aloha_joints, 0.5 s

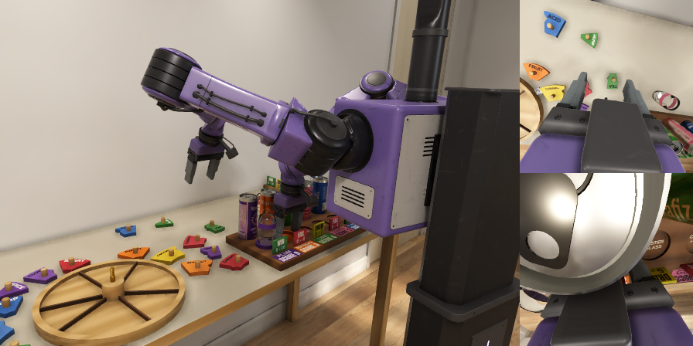R joints 112 -11 56 98 -58 -59 98, 358 106 35, 7 2 -100, 26 -97 0, 67. L joints 134 56 41 111 67 73 -135, 547 301 176, 36 9 -93, 26 -97 0, 68. Torso joints 678. Base. Camera -474 677 466, 84 -48 -25, -49 -87 4
[2.340, 0.979, 0.708, 1.941, 1.174, 1.267, -2.354, 0.72, 1.962, -0.193, 0.970, 1.709, -1.009, -1.022, 1.718, 0.71, 0.678, 0.000, 0.000, 0.000]

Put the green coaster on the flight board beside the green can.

[2.338, 0.978, 0.709, 1.941, 1.174, 1.267, -2.352, 0.72, 2.045, -0.090, 1.010, 1.813, -0.965, -1.060, 1.706, 0.71, 0.679, 0.000, 0.000, 0.000]
